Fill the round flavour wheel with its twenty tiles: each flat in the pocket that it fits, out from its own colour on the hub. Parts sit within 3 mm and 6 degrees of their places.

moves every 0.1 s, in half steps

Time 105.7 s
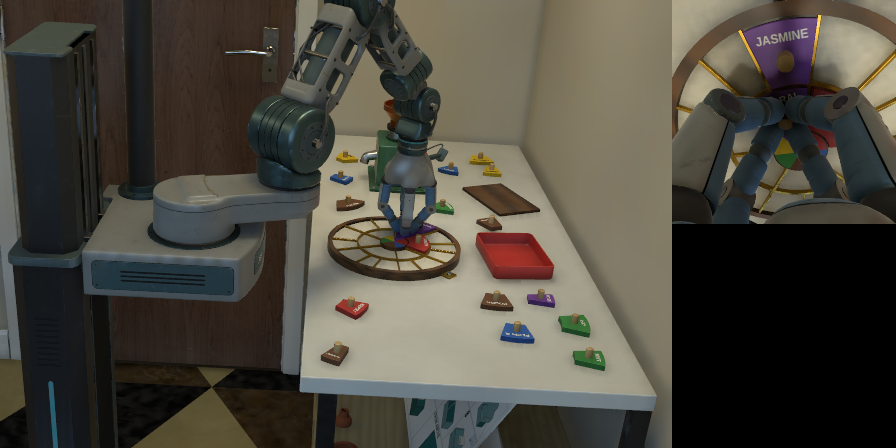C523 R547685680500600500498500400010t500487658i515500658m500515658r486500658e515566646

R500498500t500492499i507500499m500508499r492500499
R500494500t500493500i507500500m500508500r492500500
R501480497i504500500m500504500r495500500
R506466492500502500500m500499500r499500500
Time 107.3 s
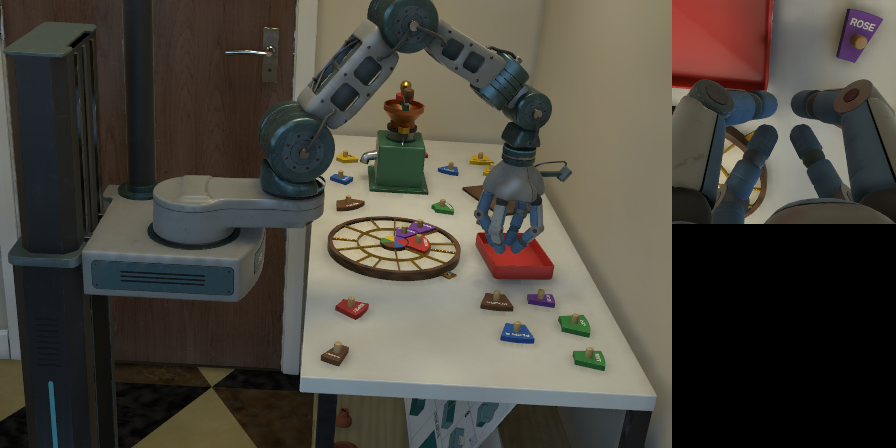C523 R591672637499600500445499416023t500479657i521500657m500521658r479500657e534570620

R575528426499528498500
R561536441501522497500
R539536463501514497500
R521534481499508498500
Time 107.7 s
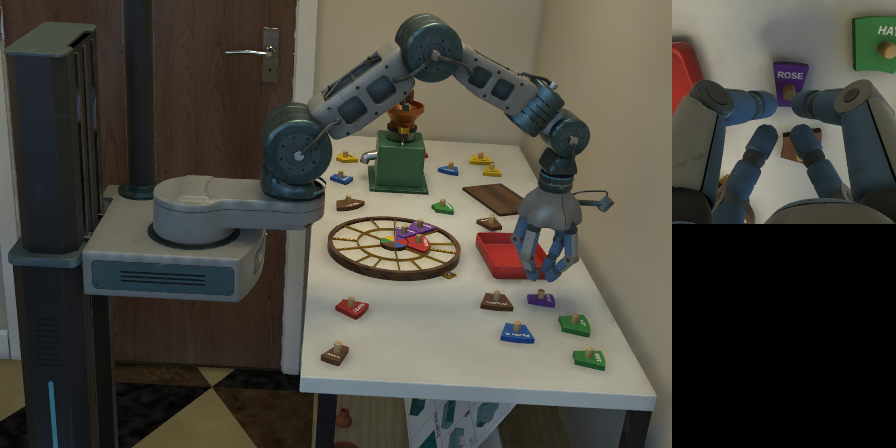C523 R605679623500600500430500428023t500479657i521500657m500521658r479500657e543580614

R509524495
R502518499
R500508500
hold
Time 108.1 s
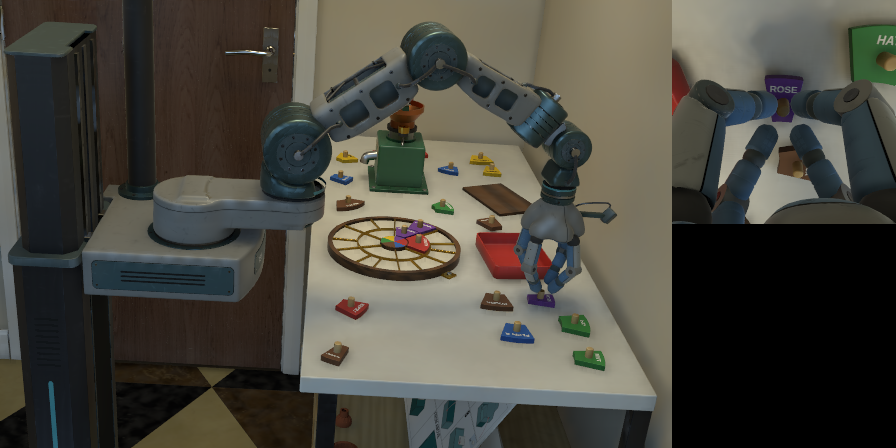C523 R607684621500600500429500430023t500479657i521500657m500521658r479500657e545582614

hold
R501512502t500505500i495500500m500495500r505500500
R501524502
R501526502t500505500i495500500m500495500r505500500
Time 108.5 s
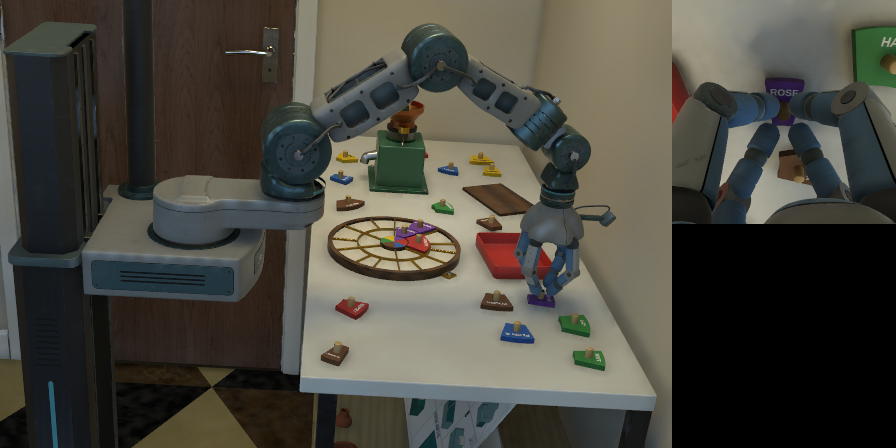C523 R607686621500600500429500430016t500483657i518500658m500518658r482500657e546583614

R501518502t500505500i495500500m500495500r505500500
R500510500t500505500i495500500m500495500r505500500
Rt500505500i495500500m500495500r505500500
Rt500502499i497500498m500496498r503500498
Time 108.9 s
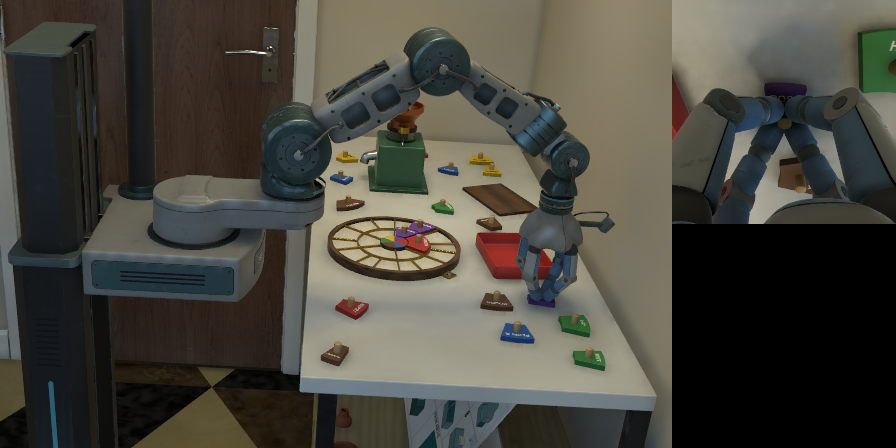C523 R607688622500600500429500430009t500487658i514500658m500514659r486500658e547584614

R500500500t500506496i490500494m500489494r510500494
R499488503t500511493i484500490m500483490r516500490
R492470509500496500500t500512493i482500490m500481489r518500490
R475450529500484500500
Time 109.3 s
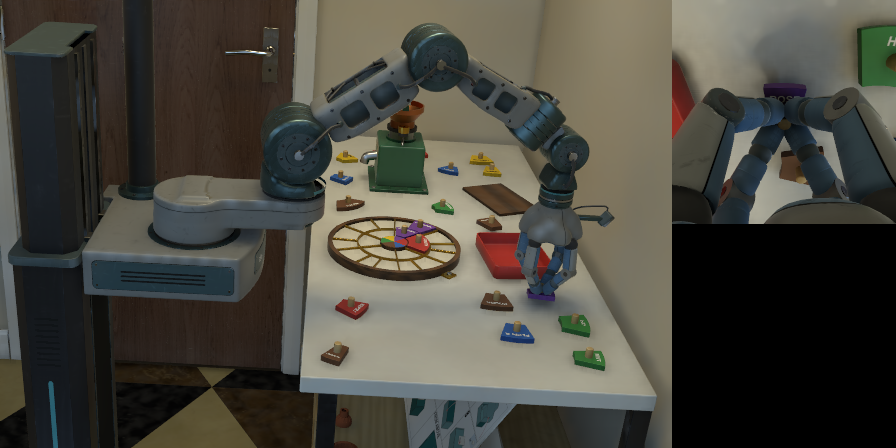C523 R606684623500600500431500428006t500488657i513500657m500513658r487500657e545583614

R455442552500470500500e458450513
R434448577500458500500
R421464590501450502500
R414478600501444502500
